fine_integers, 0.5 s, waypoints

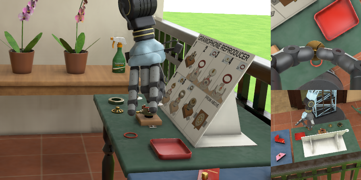R 551 -472 116, 17 -22 -96, -73 -68 3, 3, tips 0 -15 157, 30 112 167, 0 11 160, -30 112 167. Camera -1 -1462 453, 42 87 -26, 90 -42 5
55095,-47184,11552,27315,-11902,3693,278,0,-1541,15750,3034,11203,16737,0,1067,15968,-3034,11228,16719

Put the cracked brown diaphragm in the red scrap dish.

52762,-53003,13267,25946,-14018,3355,0,0,-1361,15661,3034,11760,16251,0,937,15879,-3034,11782,16234
